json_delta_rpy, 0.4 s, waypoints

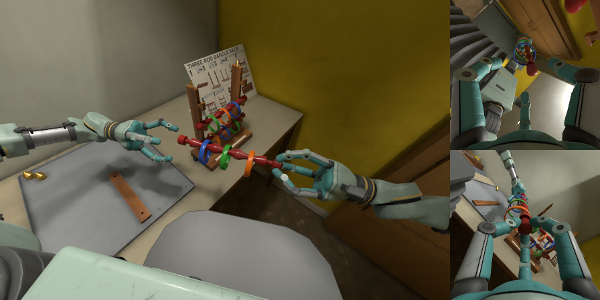R 345 -60 249, 13 99 6, 96 -14 25, 19, tips 0 -16 146, 14 9 146, -17 10 146. L 380 247 225, -7 -100 0, 98 -7 18, 85, tips 0 51 146, 44 -25 147, -43 -25 146. Base. Head 12 48. Camera 101 17 552, 65 14 -75, 21 -98 0

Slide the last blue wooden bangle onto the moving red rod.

{"right": {"position": {"x": 0.3, "y": -0.7, "z": 0.1}, "rotation": {"roll": -0.6, "pitch": 0.1, "yaw": 0.0}, "grip": 0.03, "thumb": {"thumb_x": -2.0, "thumb_y": 21.1, "thumb_z": -12.0}, "index": {"index_x": -27.9, "index_y": -14.1, "index_z": -21.0}, "middle": {"middle_x": 30.1, "middle_y": -17.8, "middle_z": -22.0}}, "left": {"position": {"x": 0.2, "y": -0.1, "z": 0.0}, "thumb": {"thumb_x": 0.0, "thumb_y": 0.3, "thumb_z": 0.0}, "index": {"index_x": -0.4, "index_y": 0.3, "index_z": 0.0}, "middle": {"middle_x": -0.2, "middle_y": -0.3, "middle_z": 0.0}}, "base": {"forward": 19.3, "left": -32.6, "turn_left": 6.6}, "head": {"pan": -0.1, "tilt": 0.0}}
